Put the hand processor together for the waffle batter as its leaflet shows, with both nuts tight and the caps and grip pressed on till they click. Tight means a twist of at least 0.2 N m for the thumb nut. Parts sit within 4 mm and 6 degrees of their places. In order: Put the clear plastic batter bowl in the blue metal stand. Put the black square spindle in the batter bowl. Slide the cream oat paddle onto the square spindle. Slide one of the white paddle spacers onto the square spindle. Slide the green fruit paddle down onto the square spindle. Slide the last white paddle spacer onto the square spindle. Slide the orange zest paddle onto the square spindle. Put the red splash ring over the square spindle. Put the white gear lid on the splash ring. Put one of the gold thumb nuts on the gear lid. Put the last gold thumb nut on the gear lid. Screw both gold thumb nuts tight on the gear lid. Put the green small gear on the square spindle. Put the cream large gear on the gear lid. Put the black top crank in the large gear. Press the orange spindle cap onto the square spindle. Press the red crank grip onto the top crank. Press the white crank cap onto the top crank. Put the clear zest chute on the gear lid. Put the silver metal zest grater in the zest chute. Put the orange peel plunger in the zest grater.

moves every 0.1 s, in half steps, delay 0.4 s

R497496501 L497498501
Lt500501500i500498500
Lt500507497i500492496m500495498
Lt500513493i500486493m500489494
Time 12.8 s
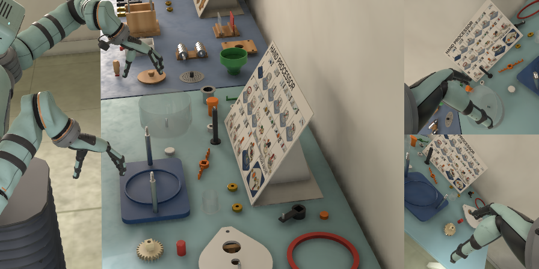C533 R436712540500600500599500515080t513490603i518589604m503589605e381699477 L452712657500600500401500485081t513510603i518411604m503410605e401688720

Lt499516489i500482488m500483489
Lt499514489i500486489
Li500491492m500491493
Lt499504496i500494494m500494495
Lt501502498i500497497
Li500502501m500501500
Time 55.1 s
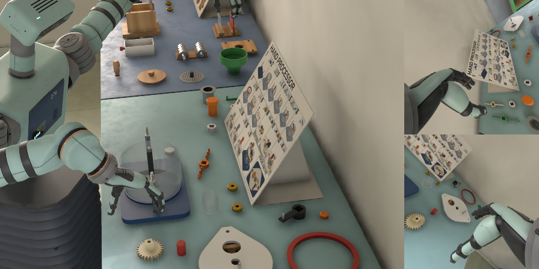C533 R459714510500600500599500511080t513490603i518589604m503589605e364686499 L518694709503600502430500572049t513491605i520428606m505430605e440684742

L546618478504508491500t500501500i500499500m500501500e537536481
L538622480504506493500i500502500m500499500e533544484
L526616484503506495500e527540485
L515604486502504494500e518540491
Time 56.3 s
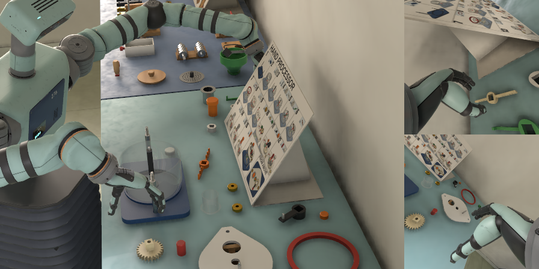C533 R459714510500600500599500511080t513490603i518589604m503589605e364685499 L544755705514599510442500582046t512490605i520431605m505432605e455701734

hold
L498496499
hold
L498496499
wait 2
L497510501495498504500
L499524502489498512500
L501536503488498518500
L501538503488496518500
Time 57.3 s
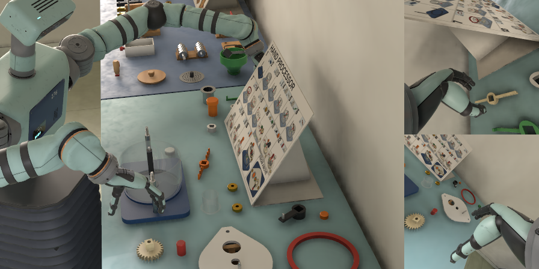C533 R459714510500600500599500511080t513490603i518589604m503589605e364685499 L544755704514599510443500582046t512490605i520431605m505432605e456701734

L499534502492496512500
L497526501
L497520501e504526493
L496516499e505526496
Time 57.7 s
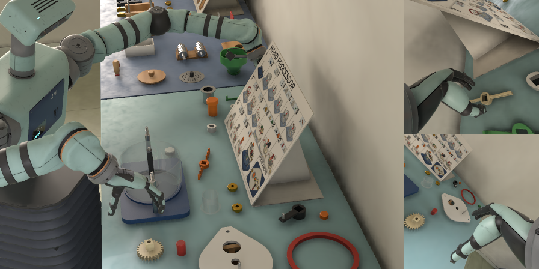C533 R459714510500600500599500511080t513490603i518589604m503589605e364685499 L544761704504600502441501581046t512490605i520431605m505432605e458705731

L497510501
hold
hold
hold
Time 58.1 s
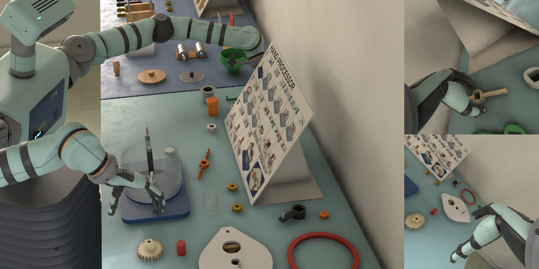C533 R459714510500600500599500511080t513490603i518589604m503589605e364686499 L544768704500600500440500580046t512490605i520431605m505432605e460712729

Lt500495500i500505500m500505500
hold
Li500505500m500505500
Lt500496500i500505500m500505500
Lt500495500m500505500
Li500504500m500505500
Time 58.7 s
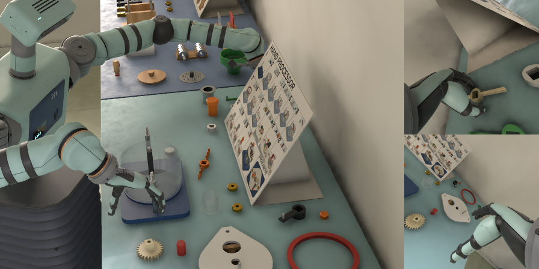C533 R459714510500600500599500511080t513490603i518589604m503589605e364686499 L544768705500600500440500580041t513488605i520433605m505434605e460712729

Lt500495500i500504500m500505500
Lt500495500i500504501m500505500
Lt500495500i500504501m500505500
Lt500499500i500505500m500500499
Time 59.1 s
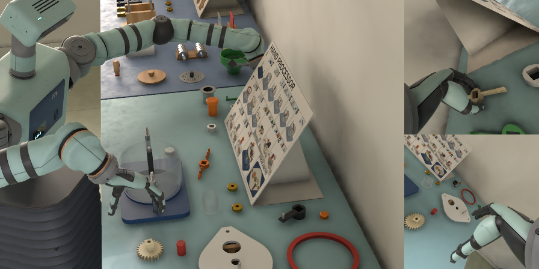C533 R459714510500600500599500511080t513490603i518589604m503589605e364686499 L544769705500600500440500580030t513483605i520439605m505440605e460712729

Lt500496499i500502499m500502499
Lt501490497i500503498m500504498
Lt501487496i499504498m500505498
Lt501490498i499504499m500504499
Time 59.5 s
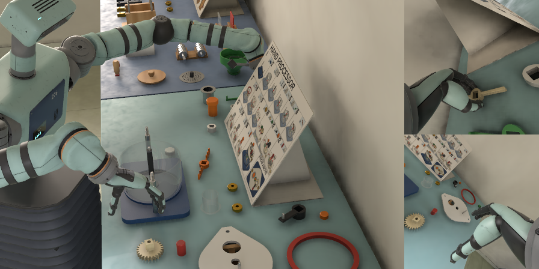C533 R459714510500600500599500511080t513490603i518589604m503589605e364686499 L544768705500600500440500580023t513480605i520443606m505444606e460712729

hold
L497484501m500505499
L497462501i499505499
L494438498
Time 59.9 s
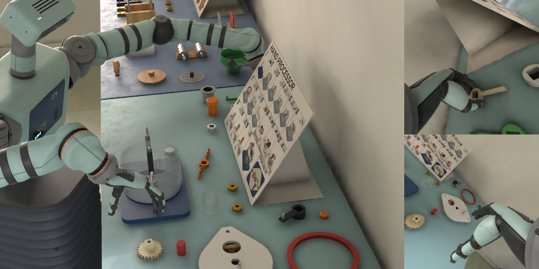C533 R459714510500600500599500511080t513490603i518589604m503589605e364686499 L544769705500600500440500580022t513478604i520443605m505444605e460712729

L489420498t500490497
L478402497i500505499
L461388493t500489497i500506499m500506498
L440386486t500488497
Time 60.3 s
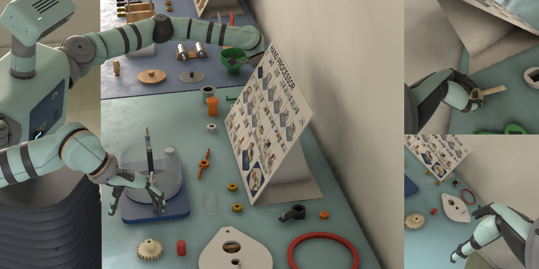C533 R459714510500600500599500511080t513490603i518589604m503589605e364686499 L544763705500600500440500580022t513478605i520443605m505445605e460709730

L421394478
L409406467t501488497i499506498
L401418457
L395430448
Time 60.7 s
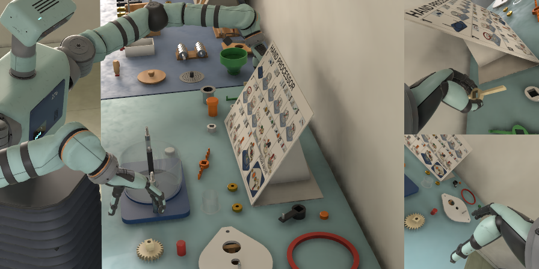C533 R459714510500600500599500511080t513490603i518589604m503589605e364686499 L538742703501600500440500580021t513478604i520443605m506445605e452698737

L394440438
L396452429
L396460422
L400466416499506502500
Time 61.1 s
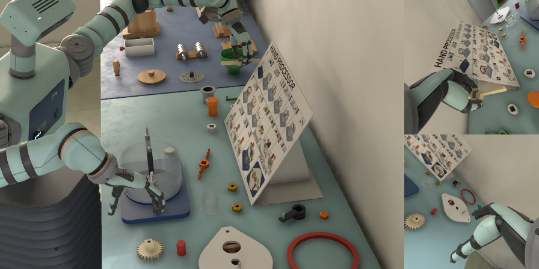C533 R459714510500600500599500511080t513490603i518589604m503589605e364686499 L521724697502600501440500580021t513478604i521443605m506445605e441690744

L405472409499514502500
L410480401500526500500
L414486396503538499500e558502472
L420492390504546498500e576500455
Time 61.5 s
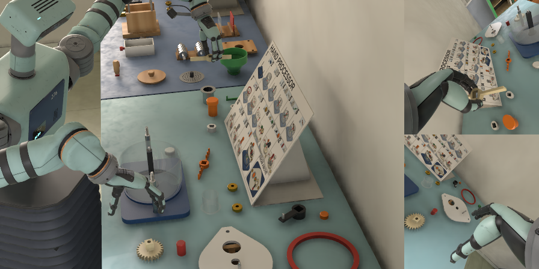C533 R459714510500600500599500511080t513490603i518589604m503589605e364686499 L496713679502600501440500580021t513478604i521443605m506445605e430684747

L427498386502554497500e590504438
L434504383501560496500e599510417
L441508380502564494500e599508400
L450514382500568493500e594518385
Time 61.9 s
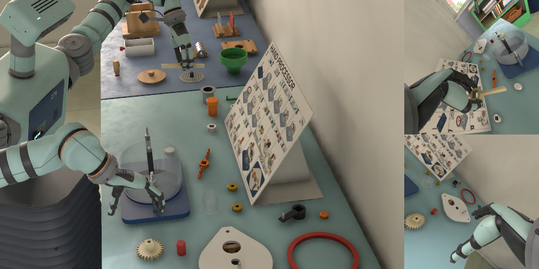C533 R459714510500600500599500511080t513490603i518589604m503589605e364686499 L477709657504600503459499591021t513478604i521443605m506445605e441684741

L457520384498570492500e583528377
L468526394498570492500
L477532402497570491500
L484540412496566492500t502488497m499507497
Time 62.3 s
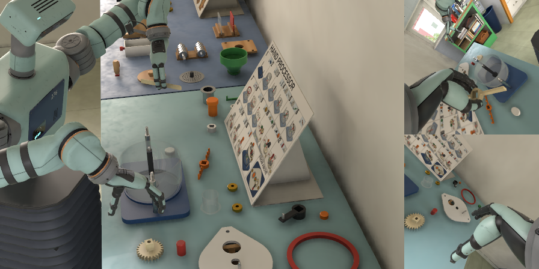C533 R459714510500600500599500511080t513490603i518589604m503589605e364685499 L464711631510599503504497600021t513478604i521443605m506445605e462686720

L490546428494560494500
L495546453494550494500
L498542474495536497500
L497528491497522498500
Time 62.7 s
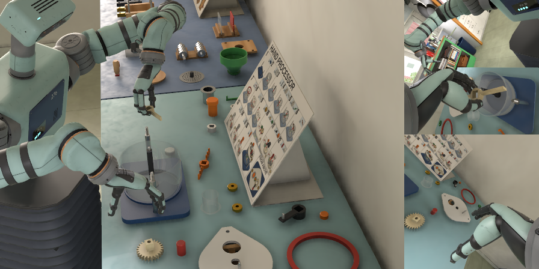C533 R459714510500600500599500511080t513490603i518589604m503589605e364686499 L458718608516599496553495585021t513478604i521443605m506445605e474694695

L498512499497510498500
hold
hold
hold
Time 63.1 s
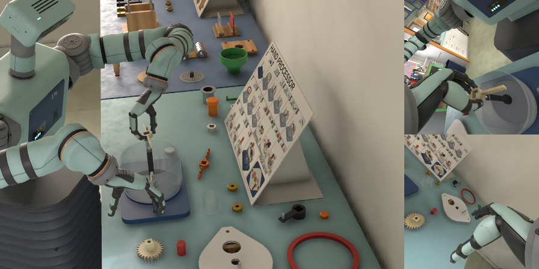C533 R459714510500600500599500511080t513490603i518589604m503589605e364686499 L458728598516598488578495563021t513478604i520443605m505445605e477703685

hold
hold
L498498506
hold
L499496504
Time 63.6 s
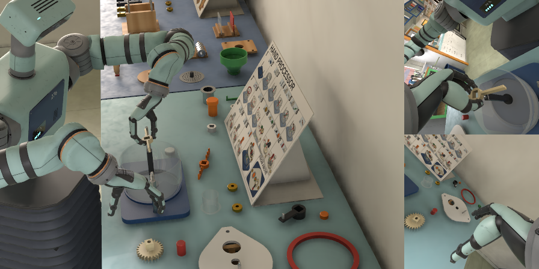C533 R459714510500600500599500511080t513490603i518589604m503589605e364686499 L458729598516598486579495561021t513478604i520443605m505445605e477704685

hold
hold
L499510502501506498500
L498520503504512498500
L495520504t500488497m501505498
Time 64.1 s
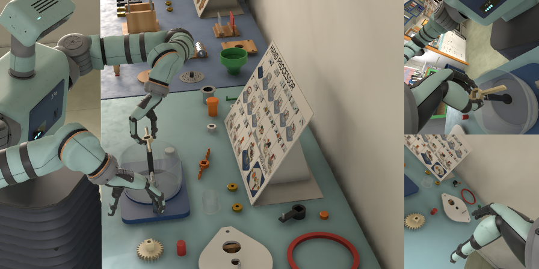C533 R459714510500600500599500511080t513490603i518589604m503589605e364686499 L458729598516598486579495561021t513478604i520443605m505445605e477704686

L495514504
L497510505
L498506503
L502502501
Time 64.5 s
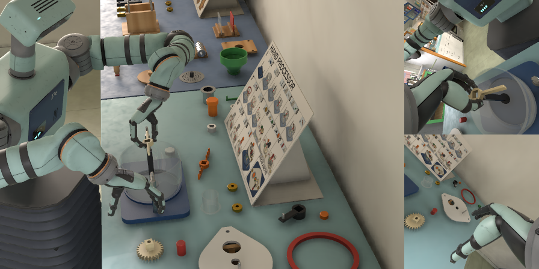C533 R459714510500600500599500511080t513490603i518589604m503589605e364686499 L458732598516598487582493556021t513478604i520443605m505445605e477706685

L504500498
L504498498
L504496498
L503498499506500506500
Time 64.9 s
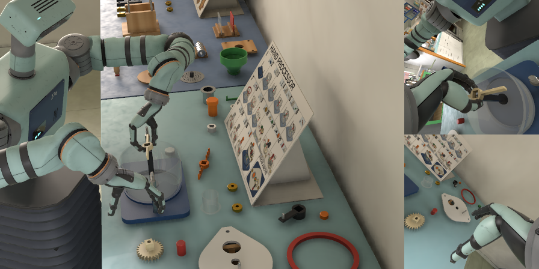C533 R459714510500600500599500511080t513490603i518589604m503589605e364686499 L458734599517598487582493556021t513478604i521443605m506445605e477707685

L503498499510500514500
L503500499513500516500
L502500501513500516500
L499502502510500514500
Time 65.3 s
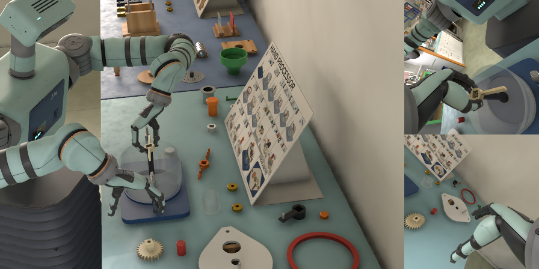C533 R459714510500600500599500511080t513490603i518589604m503589605e364686499 L459735598514598489583494556021t513478604i521443605m506445605e477707683

L498504503506500509500
hold
hold
L499498502500500500500
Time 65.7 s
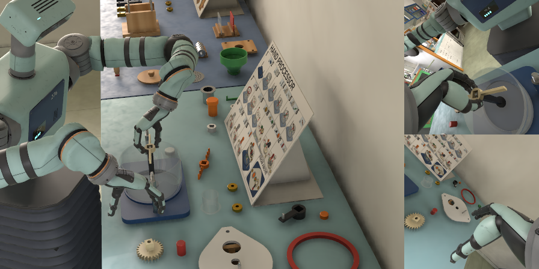C533 R459714510500600500599500511080t513490603i518589604m503589605e364686499 L459735597502600498583499556021t513478604i521443605m506445605e477707680

hold
L499500502
L499512502503496502500t501490498i498505499m500504499
L499528502507494507500t501492498
L500532500515496513500i499504499m500503499
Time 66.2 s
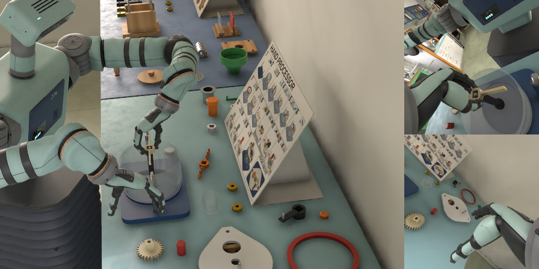C533 R459714510500600500599500511080t513490603i518589604m503589605e364686499 L459736598500600500583500556021t513478604i521443605m506445605e477707679

L501532498523498516500t501493499
L501530498526500515500
L501532498526500515500t500493499
L500534500523500516500i499503499
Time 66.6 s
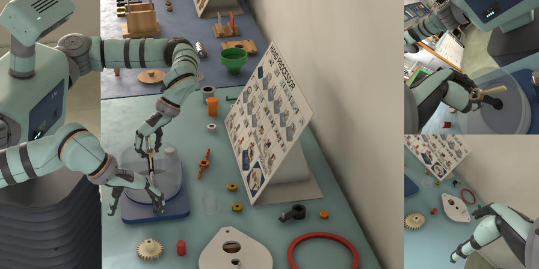C533 R459714510500600500599500511080t513490603i518589604m503589605e364686499 L459740597498600502582501558022t513478604i520443605m506445605e477709679

L499538502518500512500
L499540502t500493499
L499538502502500501500
L499528504m500502500
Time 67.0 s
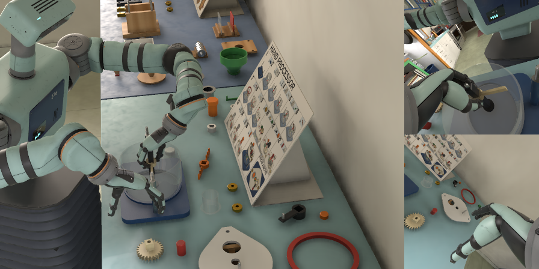C533 R459714510500600500599500511080t513490603i518589604m503589605e364686499 L459748597483596524581500558022t513479605i520443605m506445605e476711669

L499518504
L498514503t500495498
L498510503m500503499
L498504503
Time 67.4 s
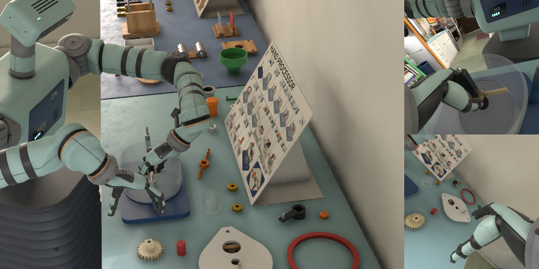C533 R459714510500600500599500511080t513490603i518589604m503589605e364686499 L459757597479593530581500558022t513479605i520443605m506445605e475716667

hold
hold
Lt501496500i500503500
Lt500498500i500501500m500501500
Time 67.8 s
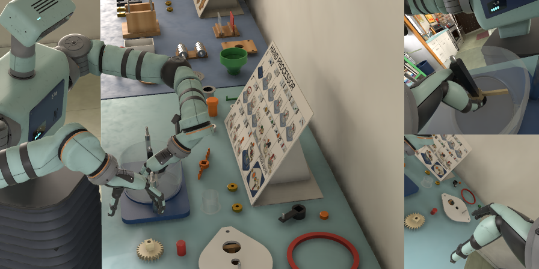C533 R459714510500600500599500511080t513490603i518589604m503589605e364686499 L459760597479593529581500558022t513479604i519443605m506445605e475718667

Lt500501500i500499500m500499500
Li500498500m500498500
Lt500502500i500498500m500498500
Lt500502500i500497500m500497500
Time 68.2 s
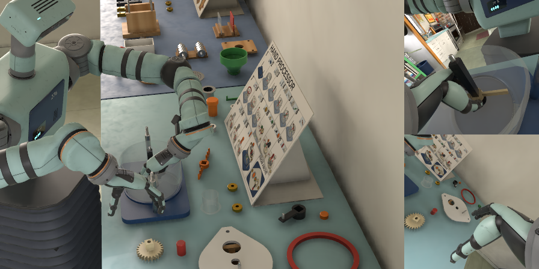C533 R459714510500600500599500511080t513490603i518589604m503589605e364686499 L459760597479593529581500558023t513479604i520443605m506445605e475718667

Lt500506500i500494500m500493500
Lm500492500
hold
hold
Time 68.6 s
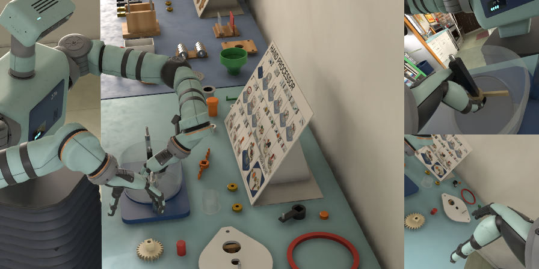C533 R459714510500600500599500511080t513490603i518589604m503589605e364686499 L459760597479593529581500558026t512480604i520441605m506443605e475718667

hold
hold
hold
hold
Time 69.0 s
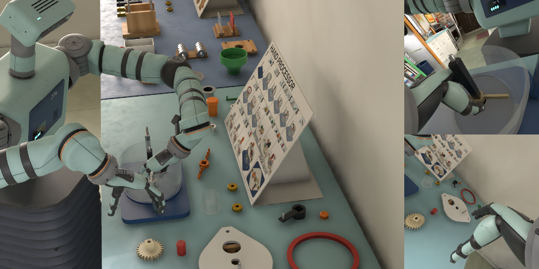C533 R459714510500600500599500511080t513490603i518589604m503589605e364686499 L459760597479593529581500558038t512486604i520435605m506435605e475718667

L499494502
L499476502
L499456502
L498434503
L498418503e501466496
L498416503e497502486
L496422502e488556468
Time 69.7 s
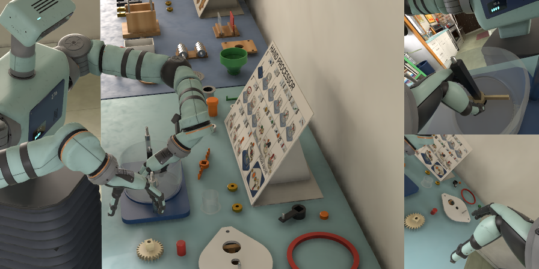C533 R459714510500600500599500511080t513490603i518589604m503589605e364686499 L459757597479593529581500558039t512486604i520435605m506434605e475715667

L503450502500498500500e485566466
L506482502t500501500e490534479
hold
hold
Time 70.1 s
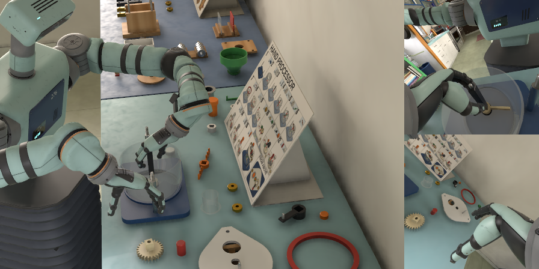C533 R458714510500600500599500511080t513490603i518589604m503589605e364685499 L459740597480593529581500558039t512486604i520435605m506434605e474716664

hold
hold
L499478504500488500500t500501500i500499500
L502454508500474500500t500503500i500497500m500497500
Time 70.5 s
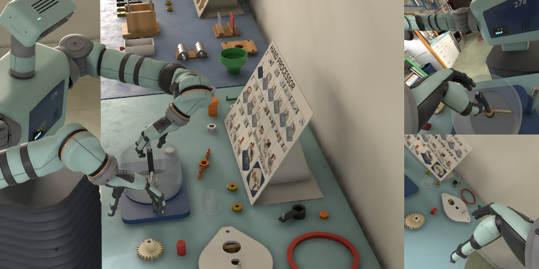C533 R459714510500600500599500511080t513490603i518589604m503589605e364686499 L460736597479593529581500559040t512487604i520435605m506434605e473721662

L505442513500458500500
L508438520500446500500
L513438528500438500500
L516444533500432500500e508490570
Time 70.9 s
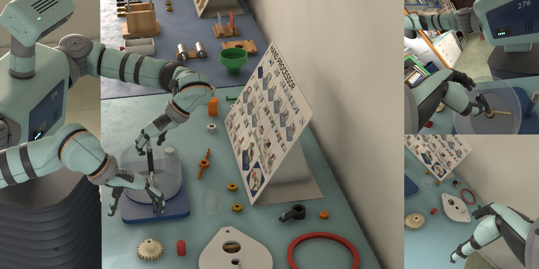C533 R459714510500600500599500511080t513490603i518589604m503589605e364686499 L460731597477593527575499566042t512488604i520434605m506433605e474718665

L518450538499430502500
L518456541499432502500
L521462543500432500500
L522466546500432500500
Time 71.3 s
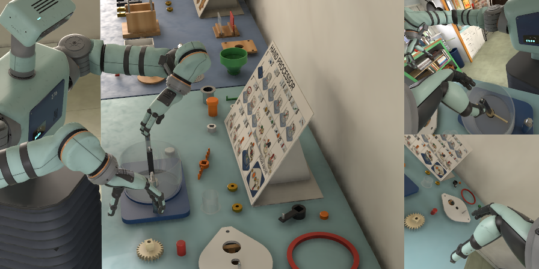C533 R459714510500600500599500511080t513490603i518589604m503589605e364686499 L462720601469594516543499590045t512490604i520432605m506431605e476715675

L522468549500432500500
L524470550498430499500e478468575
L526474554498430499500e474468571
L527478557499432502500
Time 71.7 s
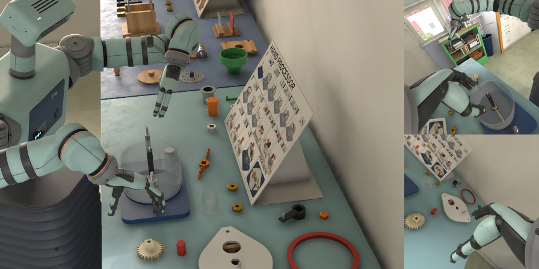C533 R459714510500600500599500511080t513490603i518589604m503589605e364686499 L467710611465594495484499599046t512490604i520432605m506431605e475709698

L527480560499432502500
L528480562500432500500
L531484565502432501500
L535486570502430501500
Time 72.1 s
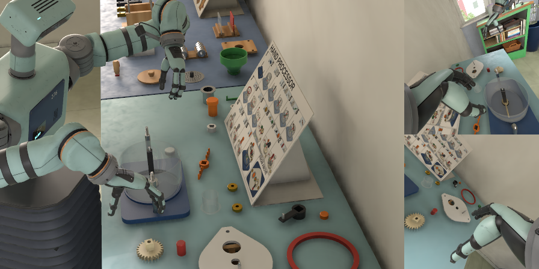C533 R459714510500600500599500511080t513490603i518589604m503589605e364686499 L474705622473593477435500576046t512490604i520432605m506431605e469700715

L539490577501430498500
L542496584501432498500
L550502597500436500500
L558508607502446501500
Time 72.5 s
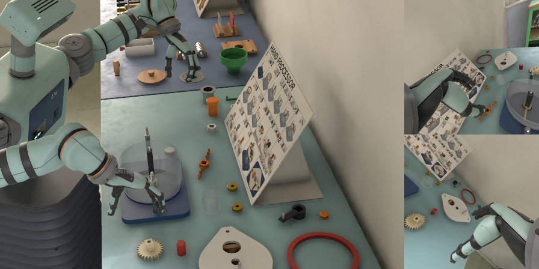C533 R459714510500600500599500511080t513490603i518589604m503589605e364686499 L481702636488593466405500533046t512490604i520432605m506431605e459690727

L562520612503468499500
L564532613
L560544611
L557556606
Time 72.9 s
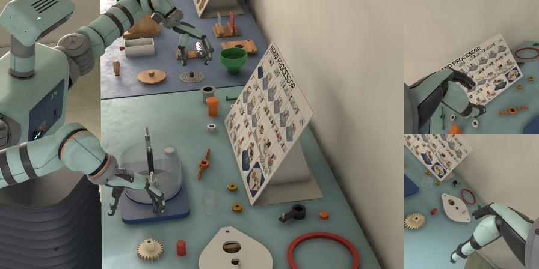C533 R459714510500600500599500511080t513490603i518589604m503589605e364686499 L493703656505593464401499485046t512490604i520432605m506431605e448686737

L553570596
L548586586
L540602570
L531612555
